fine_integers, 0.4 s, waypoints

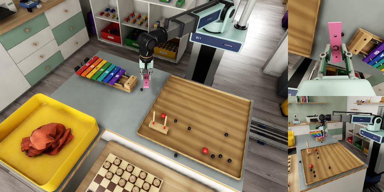R 654 -231 105, 0 0 -100, 43 -90 0, 29. Camera 1326 92 812, -58 -29 -76, -45 89 0
65373,-23145,10504,-30605,-6944,-17,2877

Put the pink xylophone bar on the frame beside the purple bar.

66843,-33838,10382,-31355,-1570,12,0
